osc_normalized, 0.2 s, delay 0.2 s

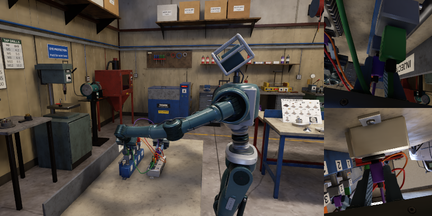R 480 78 73, -13 93 -35, -99 -15 -2, 19. L 603 227 148, 13 -72 -69, 99 16 2, 19. Base. Camera 20 1297 628, 33 -92 -20, -94 -34 0

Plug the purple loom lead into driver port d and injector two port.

[0.000, 0.000, 0.000, 0.000, 0.000, 0.000, 1.00, 0.000, 0.000, -0.002, 0.000, 0.000, 0.000, 1.00, 0.000, 0.000, 0.000]
